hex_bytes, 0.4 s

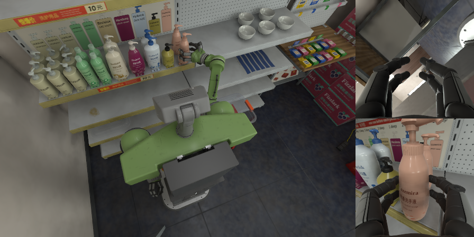R 43 721 876, -70 19 69, 70 0 71, 54, tips 18 -36 146, 18 34 146, -18 39 146, -18 -41 146. L -159 1411 91, 21 19 -96, 65 71 28, 20, tips 18 18 146, 18 -18 147, -18 -18 147, -18 18 147. Base. Camera 1863, 0 88 47, 100 0 0

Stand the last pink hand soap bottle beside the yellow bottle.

7CC7FC929800800800B11800800800800800800800800800800800800800800800800800800D8E800800800800800800800800800800800800800800800
